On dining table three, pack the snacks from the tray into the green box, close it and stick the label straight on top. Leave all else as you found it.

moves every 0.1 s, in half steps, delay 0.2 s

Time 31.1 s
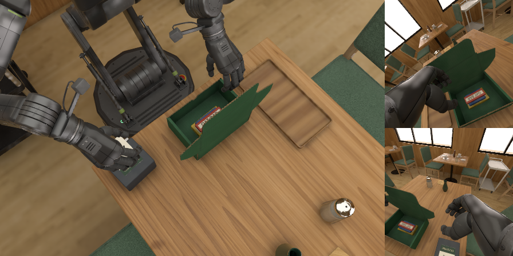C570 R461704316541585534563500422033t515523624i521570625m504571625r488571622l473573609e363702346 L517724368495599490437504578042t515481625i521424626m504425625r487424621l473422609e553697454

R567544512 L592494532483500525500t500499500i500502500m500501500
R574550510 L605494530482500526500
R574552510 L606492523482502526500t500502500
R573552509 L605496509481502526500
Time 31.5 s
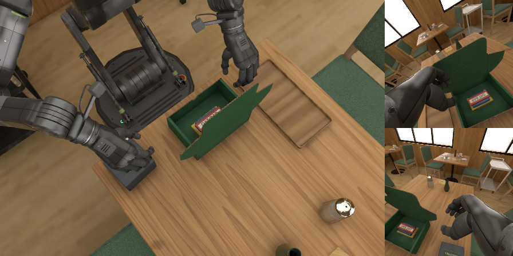C570 R472711317541585534563500423033t515523624i521570625m504571625r488571622l473573609e372707344 L531724372481597482437502577033t515476625i521429625m504428625r487428621l473427609e558700472

R571550508499502499500 L605502500480500528500
R561542507 L589510497483500522500
R546532506 L566516498487500518500
R524518506 L538510499491500510500
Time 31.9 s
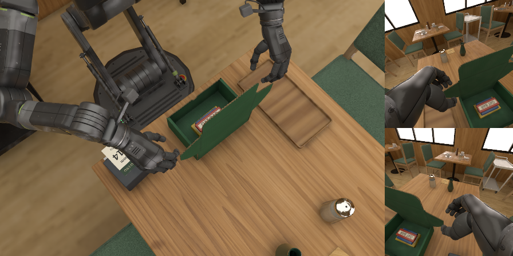C570 R486722318541585533563500422033t515523624i521570625m504571625r488571622l473573609e383713345 L551724373464589471437500578034t515477624i521429625m504429625r487428621l473427609e559702483

L513504501496498504500e500498506
R499498501 L499498501
hold
R499498501
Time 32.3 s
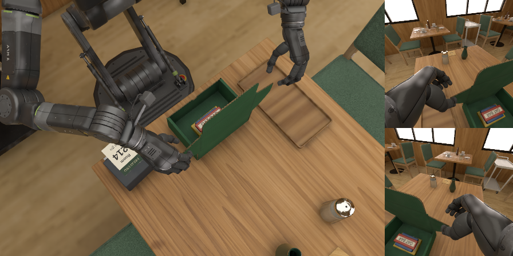C570 R491725319541585533563500422033t515523624i521570625m504571625r488571622l473573609e385714345 L558726372458584467437500578034t515477624i521429625m504429625r487428621l473427609e559702485

hold
hold
L496496499
hold
L494496500
